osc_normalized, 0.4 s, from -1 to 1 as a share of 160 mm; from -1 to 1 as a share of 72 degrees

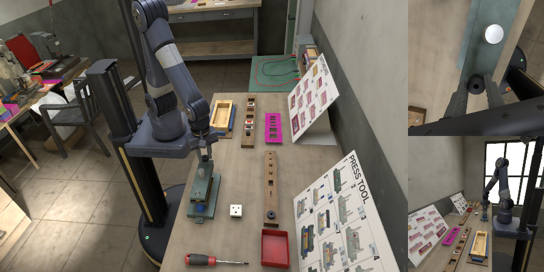R 267 -184 983, 0 -1 -100, -84 -54 0, 29. Base. Camera 481 -894 1680, -22 75 -62, 98 18 -12

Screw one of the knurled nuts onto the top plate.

[-0.002, -0.003, -0.055, 0.000, 0.000, 0.000, 0.99, 0.000, 0.000, 0.000]
